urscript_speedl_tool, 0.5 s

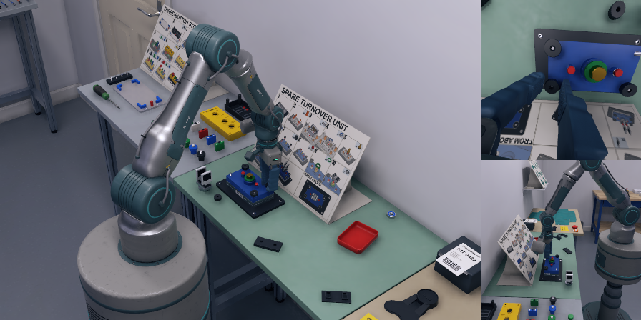R 56 1289 1677, 0 100 -1, -37 1 93, 29. Base. Camera 2218, -1 58 81, 100 2 0

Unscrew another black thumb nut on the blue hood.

speedl(in_tool([-0.006, -0.003, 0.003, -0.01, -0.01, 0.47]), a=5)
rq_move(172)
set_base([0.000, 0.000, 0.000])
